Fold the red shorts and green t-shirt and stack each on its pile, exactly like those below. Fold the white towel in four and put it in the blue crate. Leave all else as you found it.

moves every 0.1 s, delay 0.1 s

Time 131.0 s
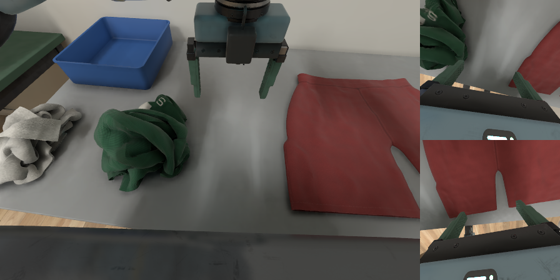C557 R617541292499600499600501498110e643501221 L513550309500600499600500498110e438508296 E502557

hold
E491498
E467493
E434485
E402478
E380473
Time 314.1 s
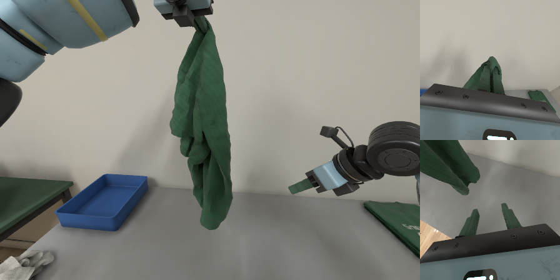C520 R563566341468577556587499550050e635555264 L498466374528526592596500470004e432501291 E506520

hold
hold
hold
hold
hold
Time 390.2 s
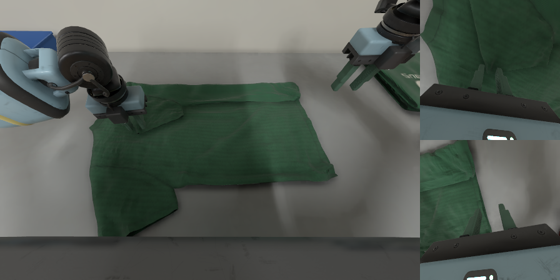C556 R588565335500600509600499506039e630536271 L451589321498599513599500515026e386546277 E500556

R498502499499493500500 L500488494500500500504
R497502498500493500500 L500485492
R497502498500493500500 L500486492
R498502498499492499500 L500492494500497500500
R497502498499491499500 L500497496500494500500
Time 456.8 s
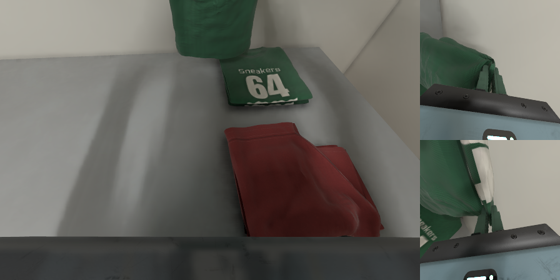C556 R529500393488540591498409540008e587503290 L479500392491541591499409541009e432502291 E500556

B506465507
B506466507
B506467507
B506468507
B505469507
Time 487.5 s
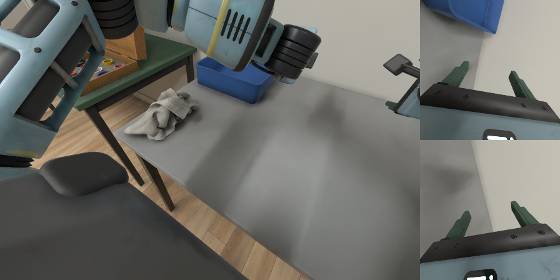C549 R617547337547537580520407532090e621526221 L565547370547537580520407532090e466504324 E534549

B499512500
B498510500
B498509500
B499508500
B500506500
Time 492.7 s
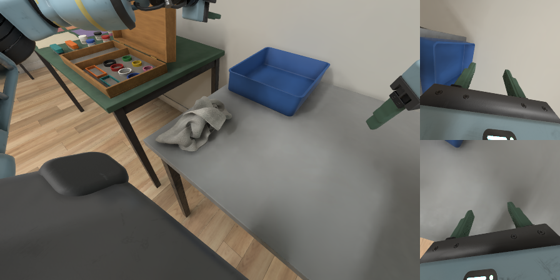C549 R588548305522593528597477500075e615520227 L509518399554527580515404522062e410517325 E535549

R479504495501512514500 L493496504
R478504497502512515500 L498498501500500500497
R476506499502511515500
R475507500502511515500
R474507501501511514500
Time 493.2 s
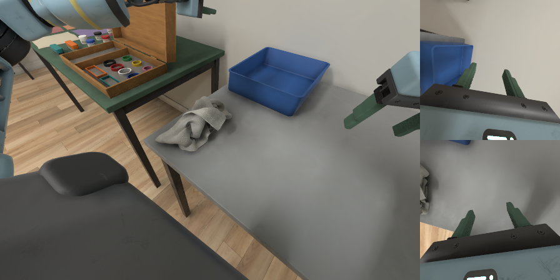C549 R575550303502596528597505477071e615525228 L506517400554526580514403522059e408517324 E534549

R474506502501511514497e499507503
R474507503502511515500
R474507503502511515497
R474507504502511514500
R474507505502511514500
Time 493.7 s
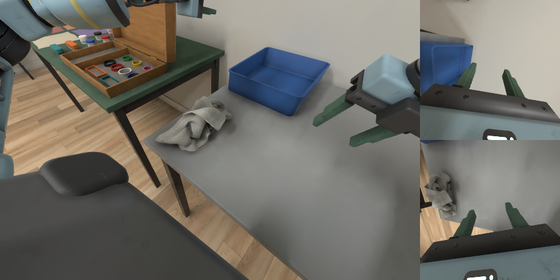C549 R561554304482593532585531458066e615531230 L507517400554526580514403522059e408517324 E534549

R475507505502510514500
R477506505502510513500
R478506505503509511500
R479506505504508510497
R479507505506507509500
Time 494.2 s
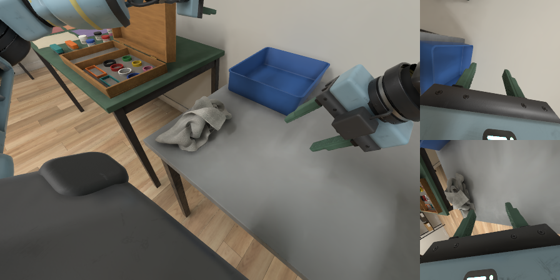C549 R546558306466584542564553444064e614541231 L507517400554526580514403522059e408517324 E534549

R480507506507507507500
R481507506506506506500e498509502
R481507507506506506500
R481508507506506506500
R482507507506506506500
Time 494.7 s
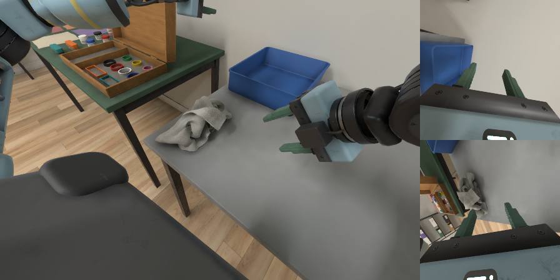C549 R535561310462574555549567444063e612547233 L506517400554526580514403522059e408517324 E534549

R483507507505506506500
R483507507505505506497
R484508507505505505500
R485507507505505504500
R486506507504504504500
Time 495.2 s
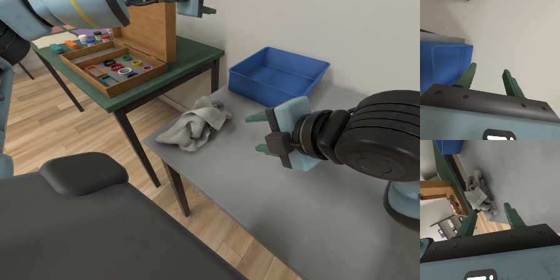C549 R527565313461565565537576446060e609554235 L507517400554526580514403522059e408517324 E534549

R487506506504504504500
R488506506504504504500e493510504
R489505505503503504500
R494503503502502502500
hold
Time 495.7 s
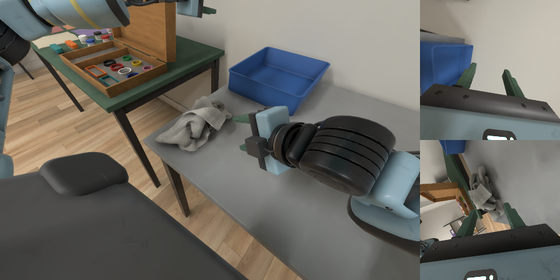C549 R520568316461558572527582449060e605560238 L507517400554526580514403522059e408517324 E534549

R500500500
hold
R500500500
R499502502502501501500
R497505504503503501504
R496506505504504501500
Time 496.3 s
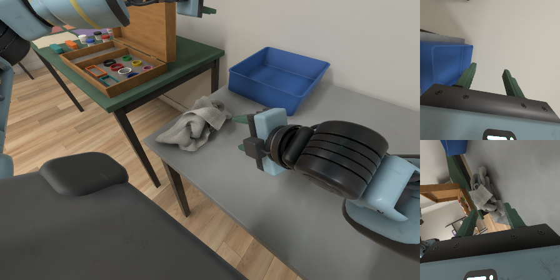C549 R520569317462556574526583450060e604561238 L507517400554526580514403522059e408517324 E535549

R495506506505505502504
R493507507506506502500
R492508508507506502503
R492508509507506502500
R491508510507507503503e485517502
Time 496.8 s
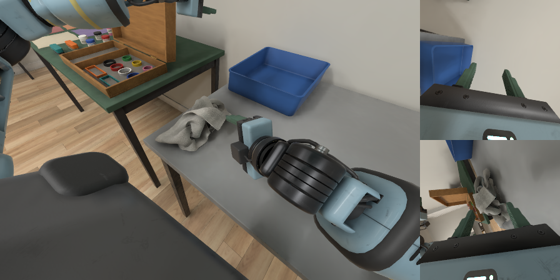C549 R516572321468546583518589457070e599570239 L506517400554526580514403522059e408517324 E534549

R490508511507507503500
R490508511507507502500
R489508511506506502500
R490508513505505502500
R492508516503503501500
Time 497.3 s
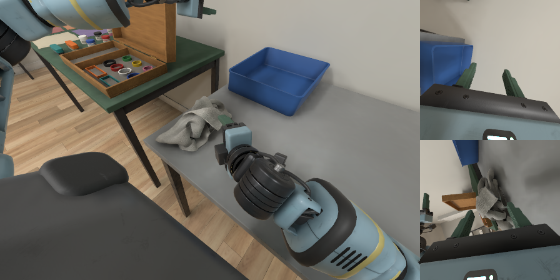C549 R510577327477534591509594467073e589580240 L507517400554526580514403522059e408517324 E534549

R493507518501501500503e489500508
R500501501500500500500
hold
hold
hold
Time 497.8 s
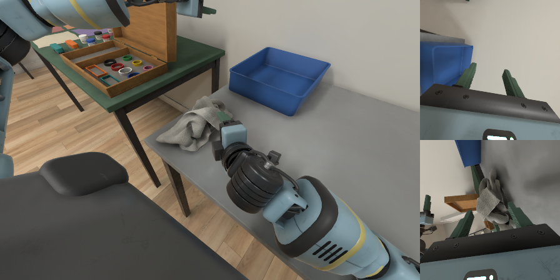C549 R510577330479532592508595469076e586581241 L507517400554526580514403522059e409517324 E535549

hold
R501500500
R501500500e502495502
Re505491503
Re505490503
hold
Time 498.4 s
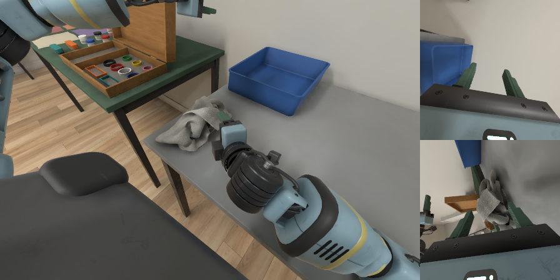C549 R510577330479532592508595469076e586579242 L506517400554526580514403522059e408517324 E534549

hold
L500500500
hold
hold
Re503493502
Re508482506
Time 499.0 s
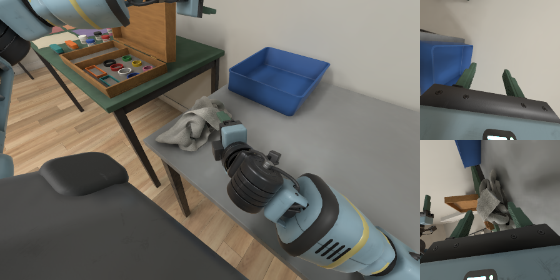C549 R510577330479532592508595469076e587578243 L506517400554526580514403522059e408517324 E534549

R500499500e510474508
Re509472508
Re508471508
R501500501e506472508
Re503481505
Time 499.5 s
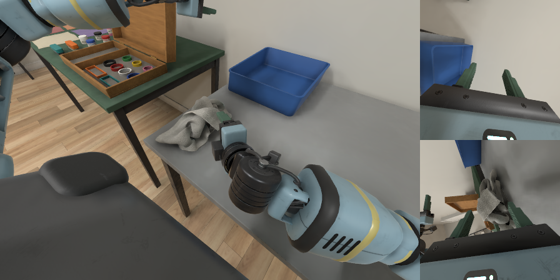C549 R510577330479532592508595469076e592565247 L506517400554526580514403522059e408517324 E534549

hold
hold
hold
hold
R500500501498498500460
R500499502496495499477e504497498
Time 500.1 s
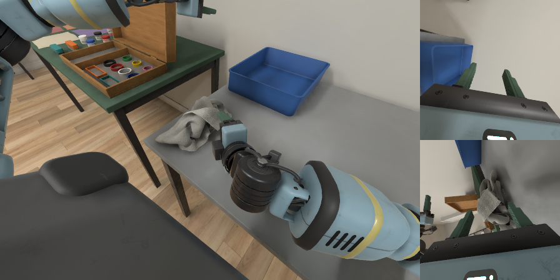C549 R510577330479532592508595469076e592560248 L506517400554526580514403522059e408517324 E534549

R500499505495493499500e504499498
R499500507494492499517e503499499
R498501509494492499500e501496501
R497501510495493499500e499495502
R495504512e493503503
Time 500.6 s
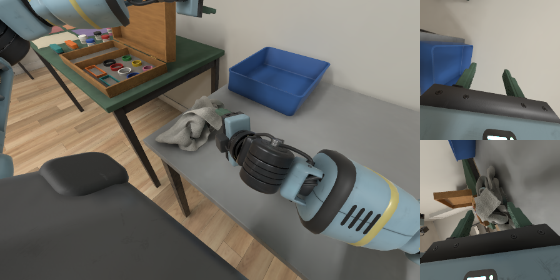C549 R510577333469542585515591461078e594558247 L506517400554526580514403522059e408517324 E534549

R494506514e489507505
R494508515e488506506
R495508513
R497505507
hold
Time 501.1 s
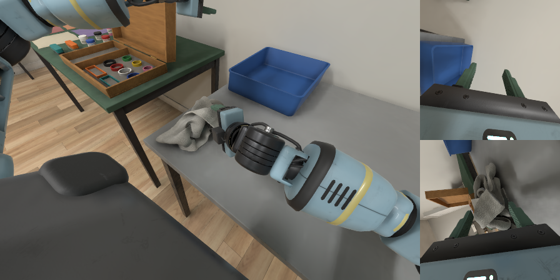C549 R506581341466544583516590460078e588561250 L506517400554526580514403522059e408517324 E534549

hold
hold
hold
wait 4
R501500497500500500497
R503500494500501500496
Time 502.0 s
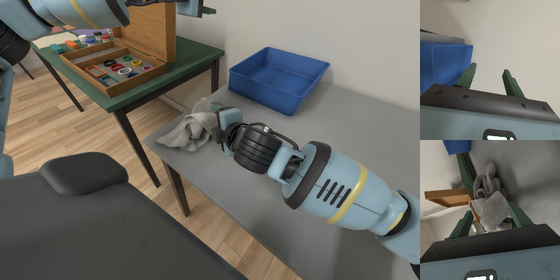C549 R506581341466543583516590460078e588561250 L506517400554526580514403522059e408517324 E534549

R504501492500502500500
R503501491500503500497
R502501491500503500500
R500502491500503500496
R497504491500503500500
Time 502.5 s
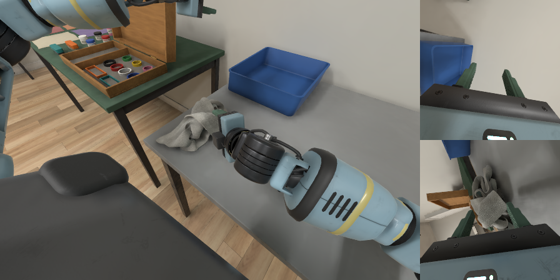C549 R508581337469543585515590459071e590563248 L506517400554526580514403522059e408517324 E534549

R493507492500502500495
R491511493e493515498
R491512495e491519497
R494510501e491514499
R496506509
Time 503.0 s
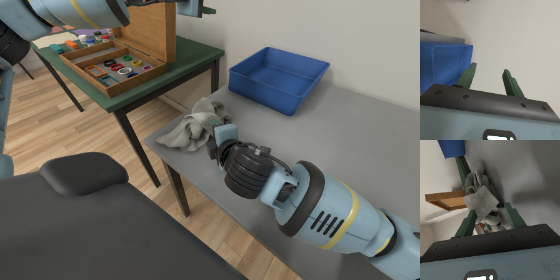C549 R505586333472543586514590459062e587570247 L506517400554526580514403522059e408517324 E534549

R497502513
R498501513500500500497
R499500512
R499500512
R500500511
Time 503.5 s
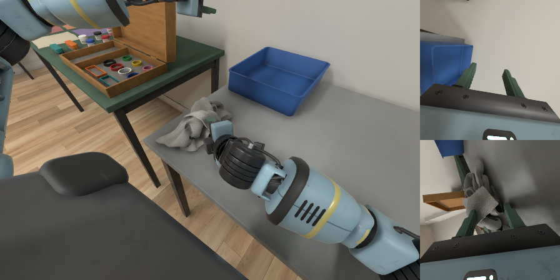C549 R503587339472543586513590459059e583571249 L506517400554526580514403522059e408517324 E534549

R500500508
R500499504
hold
R500500501
hold
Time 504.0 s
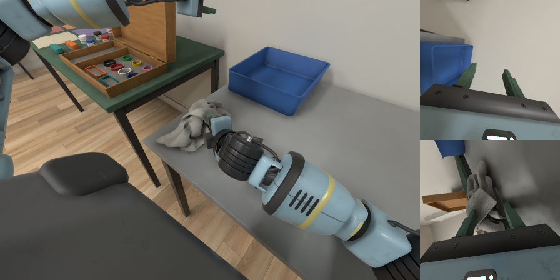C549 R503587343472543586513590459059e581570250 L506517400554526580514403522059e408517324 E534549

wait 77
R501498497500500500508
R501497495500500500518
R502496494
R502497493499500500507e506495499
R502495493
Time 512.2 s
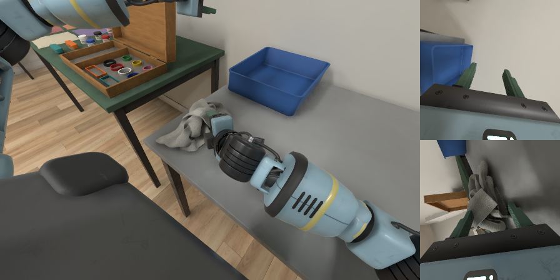C549 R503586341472543586513590459077e582570250 L506517400554526580514403522059e408517324 E534549

R501497494
R500498497
hold
hold
hold
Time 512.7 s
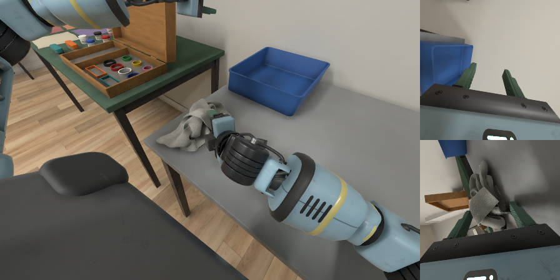C549 R504584339472544585513590458084e584569249 L506517400554526580514403522059e408517324 E534549

hold
R502500503500497500500
R503500505501494500500
R504500506501492500500
R503500507500490500500
R503499507501489500500
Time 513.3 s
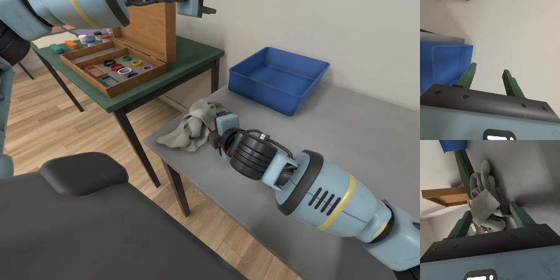C549 R505584341464543583517590461084e586567249 L506517400554526580514403522059e408517324 E534549

R502500506501489501500e509483501
R498501507500490500500
R496500510500491500500
R493499511500493500500
R492499512500495500500
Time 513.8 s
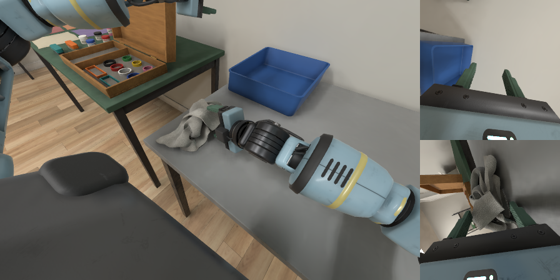C549 R504585345449542575524591465084e589558250 L506517400554526580514403522059e408517324 E534549

R491500511
R492500510500499500486
R496501505500500500500
R500501500500500500472
R502502498
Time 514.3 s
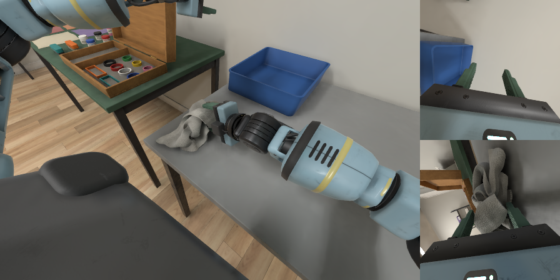C549 R501585350446542573525591466063e584554254 L506517400554526580514403522059e408517324 E535549

R502502498500500500490
R501502499500500500490
R501501499500500500490
R501502498500500500490
R501502498500500500490
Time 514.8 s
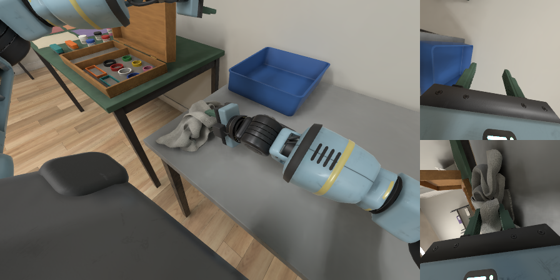C549 R501585349446542573525591466036e585555254 L506517400554526580514403522059e408517324 E534549

R501502498500500500490
R502502498500500500490
R502502498500500500490
R501502499500500500492
R501501499500501500492
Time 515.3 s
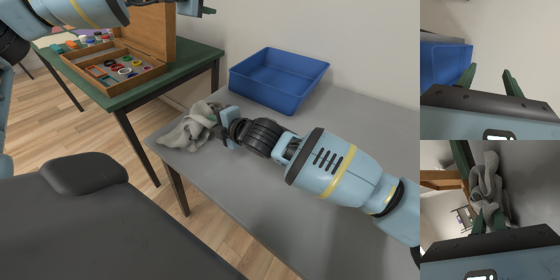C549 R502586348446542573525591466012e586556253 L506517400554526580514403522059e408517324 E534549

R501500500500501500494
R500500500500500500495
R499500500500499500495
R500501500500500500495
R500500500500500500495
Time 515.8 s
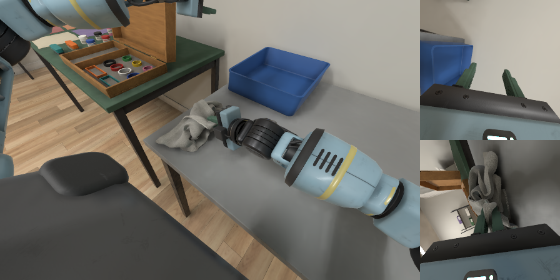C549 R502587348446542573525591466009e586557253 L506517400554526580514403522059e408517324 E534549

R500500500
hold
hold
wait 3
R501492499e503489501
R502483499e505484501
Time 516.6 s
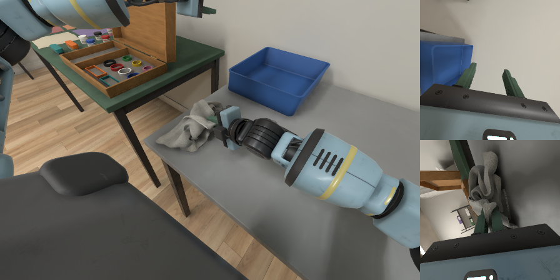C549 R502586348446542573525591466009e586557252 L506517400554526580514403522059e408517324 E534549

R503478498e506484500
R503476498e505485500
R504474498e506482499
R505474497e507481498
R506472497e507481498
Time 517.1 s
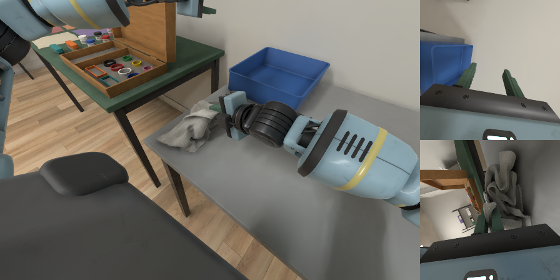C549 R504574347446542573525591466009e589548253 L507517400554526580514403522059e408517324 E534549

R507472496501501500500e508481497
R508472496501502500500
R509471495501503501500
R511470494501503501500
R512469494501503500500
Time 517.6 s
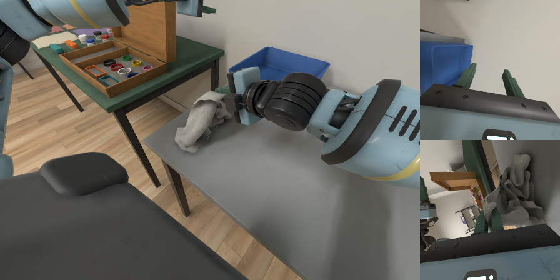C549 R510556344449541576523591466009e595537250 L506517400554526580514403522059e408517324 E534549

R513469493501504500500e509480492
R514469493501504501500
R515468492501504501500
R517469492501504501500
R517468491501504501500e510481489
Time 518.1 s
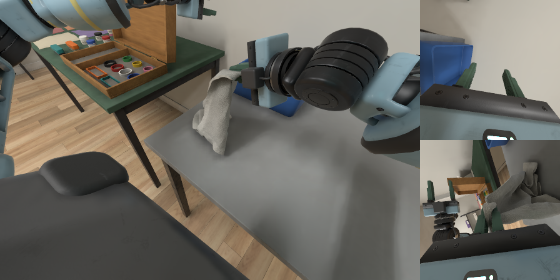C549 R517541340454539580520592466009e599530246 L507518400554526580514403522059e408517324 E534549

R517468491501504501500
R516467491501504501500
R516467492501504501500
R517467493501506501500e506481488
R517467493502507501500
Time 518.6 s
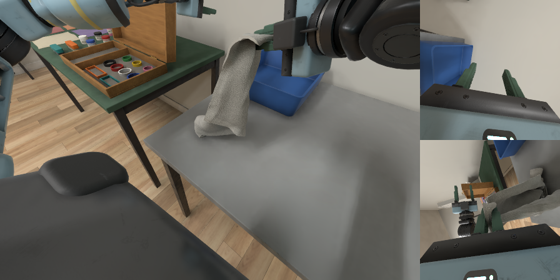C549 R526523336460537584516593466009e604520240 L507517400554526580514403522059e408517324 E535549

R517466493502507501500
R517467493502507501500
R518467493502508501500e501480489
R518467493502508501500
R517468493502508501500
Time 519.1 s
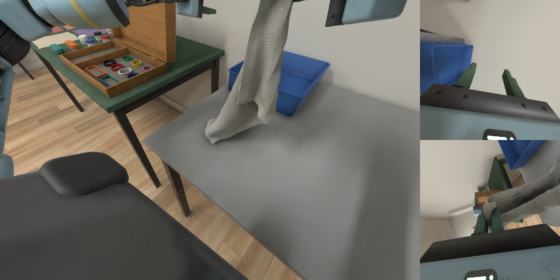C549 R536504332472534590510594468009e606510233 L506517400554526580514403522059e408517324 E534549

R517469494502507501500
R518468494502507500500
R518469494502508500500e498483490
R516469493502508501500e497483490
R516470493502507501500e497485491
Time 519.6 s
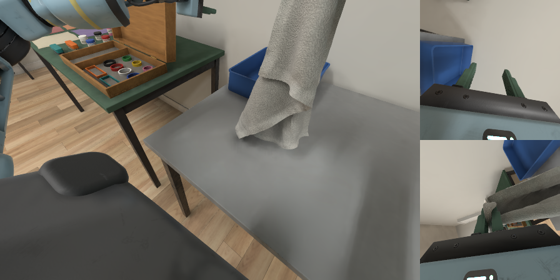C549 R546487329485531594505595470009e606501228 L506517400554526580514403522059e408517324 E534549

R517471494502507501500e498489493
R517471494502507501500e497496500
R517472494502507500500
R516473495502507500500e496495501
R515473494502507500500e495496503
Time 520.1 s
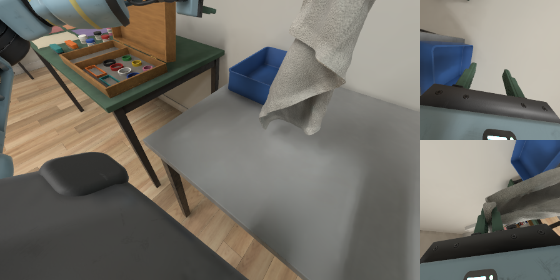C549 R555471325497527596501596473009e604496226 L506517400554526580514403522059e408517324 E534549

R515475494502507500500e495494501
R515476495502507500500e494494501
R515476495502507500500e493495503
R514477495502507500500
R513478495502506500500
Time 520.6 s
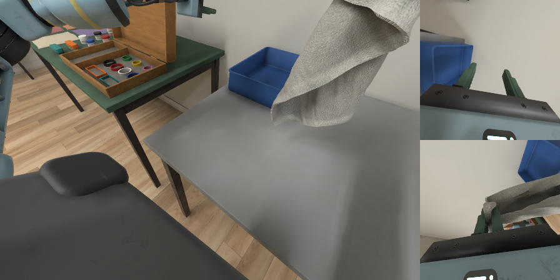C549 R563457323510525596498597476009e601493227 L506517400554526580514403522059e408517324 E534549

R513479495502505500500e494494501
R512481496502505500500e494497504
R511483497502505501500e494496503
R510483496502505500500e494494500
R510485496501505500500e493495502
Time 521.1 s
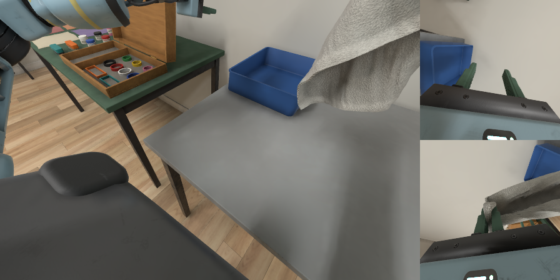C549 R570447320519522596495598479009e597490227 L506517400554526580514403522059e408517324 E534549

R508487497501504500500e493498505
R504492499e496500504
hold
hold
hold
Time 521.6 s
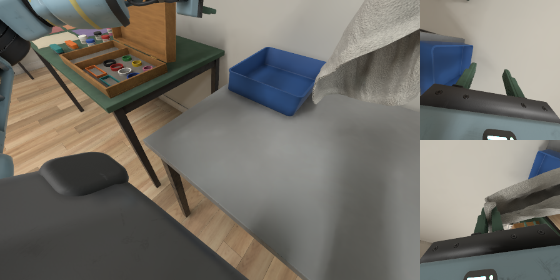C549 R573442319523521595495598480009e595488229 L506517400554526580514403522059e408517324 E534549

E499499
E487489
E461468
E429441
E403419
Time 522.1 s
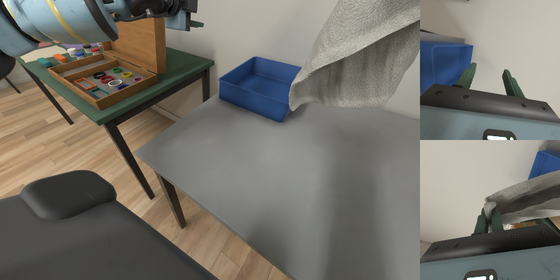C544 R564444324514521597497598479009e595490236 L491518399546526585512403523059e400519314 E529544

E394411
E405421
E434446
hold
hold
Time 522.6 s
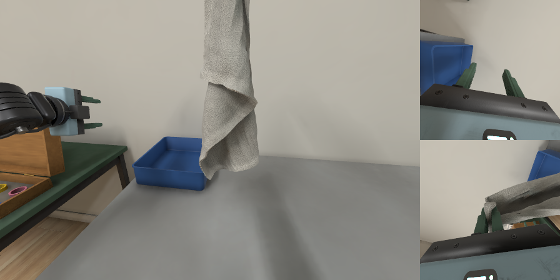C521 R512454337467521592507598481009e580500274 L412528368500526597500403526059e372528250 E501521

hold
hold
hold
hold
hold
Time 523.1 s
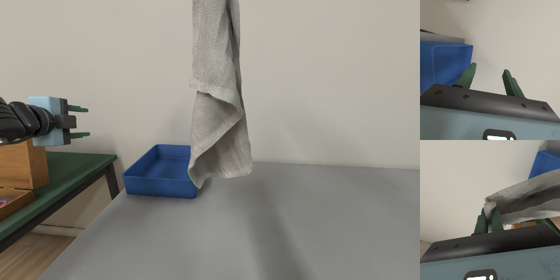C520 R510454337465521591507598481009e579500275 L410529366499526597499403526059e372529248 E500520

hold
hold
hold
hold
hold
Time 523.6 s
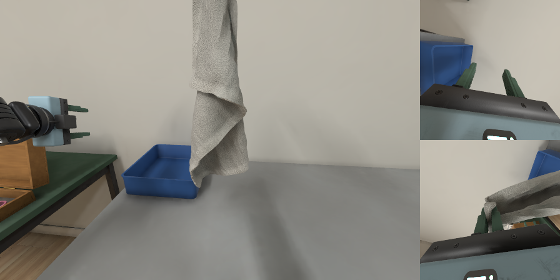C520 R510454337465521591507598481009e579500275 L410529366499526597499403526059e372529248 E500520

hold
hold
hold
hold
hold
